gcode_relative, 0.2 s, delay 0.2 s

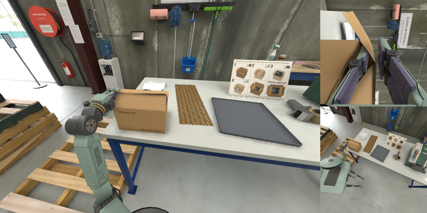R 786 108 195, 95 -32 1, 0 0 100, 16. Base. Head -12 35. Camera 242 -18 455, 80 -17 -57, -21 -98 0

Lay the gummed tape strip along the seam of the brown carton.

G91 G1 X-19.6 Y6.5 Z1.6 A0.6 B0.4 C0.0 S15.6
